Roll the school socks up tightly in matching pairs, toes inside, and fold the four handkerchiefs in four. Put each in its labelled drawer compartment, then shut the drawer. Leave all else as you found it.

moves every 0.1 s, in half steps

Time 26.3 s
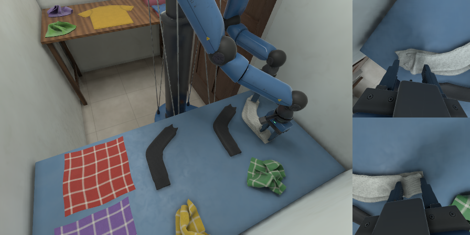C553 R610671355500600500542500409042e542582384 L610663410500600500448500414054e573600481

L494458501500520500505
L489458502500526500500
L483460500500528500505
R499500502 L477464501500528500500
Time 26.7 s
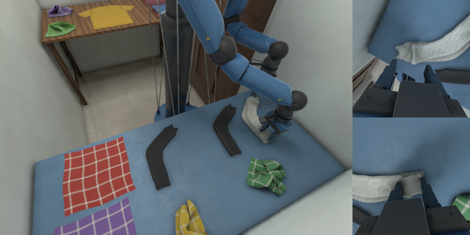C553 R610671355500600500542500409042e542582384 L607654410501600500432500426064e573600482

L472464502500528500504
L470468500500526503500
L472474502500522503500
L476482502500516500500
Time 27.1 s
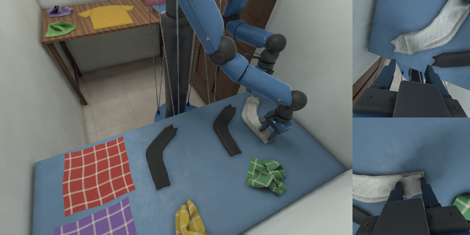C553 R610671355500600500542500409042e542583385 L601648410500600500421500439068e573599485

R499500502 L482488501500512500500
L490494500
L496498499500502500500
hold
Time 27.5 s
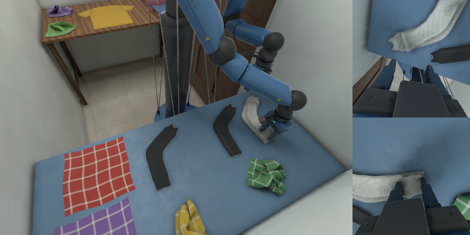C553 R610671355500600500542500409042e542583385 L599647410500600500417500444068e574599486

hold
hold
R500502500
R500504500
hold
